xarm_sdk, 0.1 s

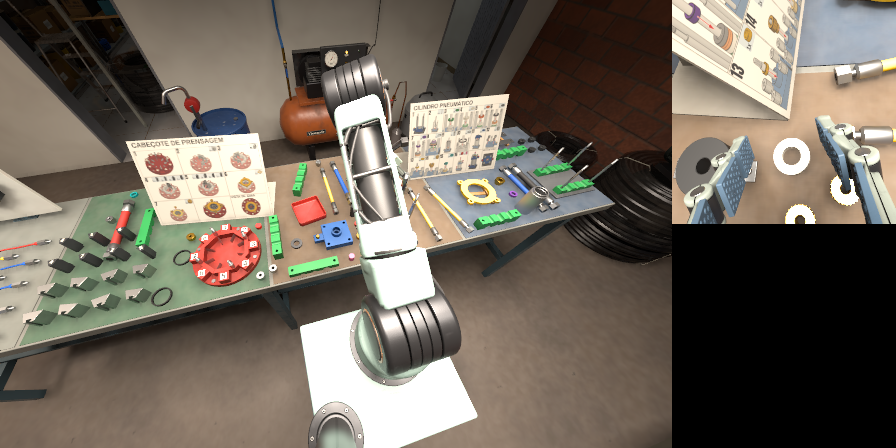R 604 -324 67, 16 -64 -75, -97 -25 1, 63. Base. Camera -10 116 702, 56 -15 -82, -26 -97 0
arm.set_servo_cartesian([604.1, -323.8, 67.2, 179.6, -41.6, -75.1])
arm.set_gripper_position(391)
base.move(0.0, 0.0, 0.0)

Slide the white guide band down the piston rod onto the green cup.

arm.set_servo_cartesian([603.2, -323.6, 44.2, 179.8, -41.6, -75.2])
arm.set_gripper_position(298)
base.move(0.0, 0.1, 0.0)
